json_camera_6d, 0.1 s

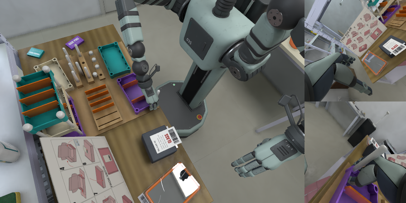R 2 6 834, -2 42 91, 45 82 -36, 25, tips 13 20 105, 18 58 106, 4 58 105, -10 59 102. L 262 147 463, -8 43 90, 84 -46 30, 81, tips 13 10 103, 18 -89 104, 3 -89 105, -11 -90 102. Base. Camera 1576, 8 -44 -90
{"right": {"position": [0.002, 0.006, 0.834], "rotation": [0.892, -0.402, 0.206, 0.451, 0.815, -0.364], "gripper": 0.025, "thumb": [0.013, 0.020, 0.105], "index": [0.018, 0.058, 0.106], "middle": [0.004, 0.058, 0.105], "ring": [-0.010, 0.059, 0.102]}, "left": {"position": [0.262, 0.147, 0.463], "rotation": [-0.538, -0.777, 0.327, 0.839, -0.457, 0.295], "gripper": 0.081, "thumb": [0.013, 0.010, 0.103], "index": [0.018, -0.089, 0.104], "middle": [0.003, -0.089, 0.105], "ring": [-0.011, -0.090, 0.102]}, "base": [0.000, 0.000, 0.000]}

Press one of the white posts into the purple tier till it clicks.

{"right": {"position": [0.000, 0.005, 0.830], "rotation": [0.892, -0.400, 0.209, 0.451, 0.815, -0.364], "gripper": 0.026, "thumb": [0.013, 0.020, 0.105], "index": [0.018, 0.057, 0.105], "middle": [0.004, 0.058, 0.105], "ring": [-0.010, 0.059, 0.102]}, "left": {"position": [0.262, 0.147, 0.463], "rotation": [-0.538, -0.777, 0.327, 0.839, -0.457, 0.295], "gripper": 0.081, "thumb": [0.013, 0.010, 0.103], "index": [0.018, -0.089, 0.104], "middle": [0.003, -0.089, 0.105], "ring": [-0.011, -0.090, 0.102]}, "base": [0.000, 0.000, 0.000]}
